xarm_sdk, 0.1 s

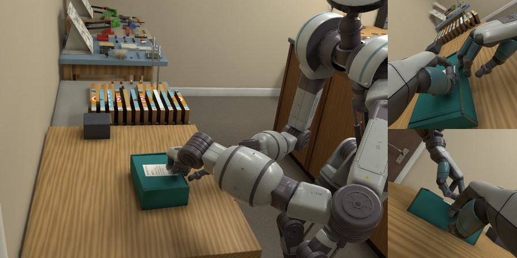R 605 -4 851, 74 6 -67, 67 4 74, 16, tips 21 40 153, 30 76 154, 6 76 155. L 670 52 871, 5 -18 -98, -25 95 -19, 0, tips 44 -96 117, 41 -136 149, 7 -49 80. Base. Camera 949 1169 1610, -25 -87 -43, -97 24 9
right.set_servo_cartesian([605.4, -4.4, 850.5, 132.2, -0.4, 94.0])
right.set_gripper_position(111)
right.move_thumb(21.3, 40.2, 153.3)
right.move_index(29.9, 76.1, 154.4)
right.move_middle(6.0, 76.2, 154.8)
left.set_servo_cartesian([669.8, 52.2, 870.6, -169.1, 0.2, -165.4])
left.set_gripper_position(0)
left.move_thumb(44.5, -95.9, 116.6)
left.move_index(40.5, -136.3, 149.4)
left.move_middle(7.1, -49.4, 80.5)
base.move(0.0, 0.0, 0.0)

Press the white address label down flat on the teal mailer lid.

right.set_servo_cartesian([605.9, -4.5, 850.3, 132.2, -0.4, 94.0])
right.set_gripper_position(114)
right.move_thumb(21.3, 39.8, 153.4)
right.move_index(29.9, 76.3, 154.5)
right.move_middle(6.0, 76.4, 154.9)
left.set_servo_cartesian([668.9, 52.5, 866.9, -170.1, 0.2, -165.8])
left.move_thumb(44.4, -95.8, 116.5)
left.move_index(40.5, -130.3, 151.4)
left.move_middle(7.1, -48.8, 80.6)
